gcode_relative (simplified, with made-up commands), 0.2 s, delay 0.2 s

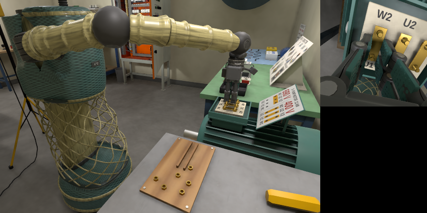R 913 70 84, 0 -1 -100, -2 -100 1, 17. Base. Camera 978 -737 420, -41 79 -44, 89 45 -3

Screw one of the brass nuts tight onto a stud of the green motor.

G91 G1 X0.0 Y0.0 Z0.0 A0.0 B0.0 C0.0 S32.2
